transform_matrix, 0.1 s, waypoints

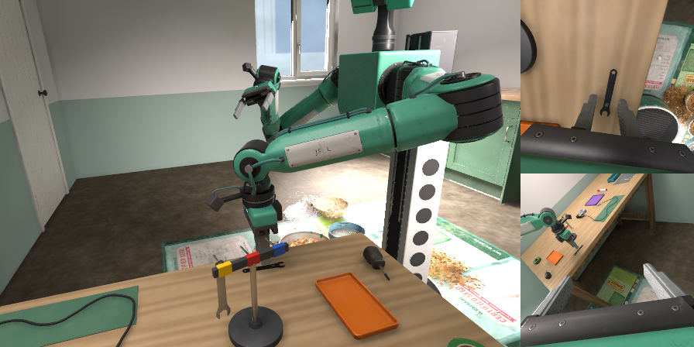R 511 5 272, 42 75 -50, 75 -60 -27, 110. L 551 511 40, -5 0 -100, 10 -100 0, 33. Camera 629 1113 430, -12 -94 -33, -99 14 -3
right matrix: 0.506 0.751 0.424 0.511 0.265 -0.603 0.753 0.005 0.821 -0.269 -0.504 0.272; gripper: 0.110
left matrix: 0.994 0.096 -0.046 0.551 0.096 -0.995 -0.004 0.511 -0.046 0.000 -0.999 0.040; gripper: 0.033

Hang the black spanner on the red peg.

right matrix: 0.507 0.751 0.423 0.511 0.266 -0.603 0.752 0.006 0.820 -0.269 -0.505 0.271
left matrix: 0.994 0.098 -0.045 0.550 0.098 -0.995 -0.002 0.510 -0.045 -0.003 -0.999 0.036
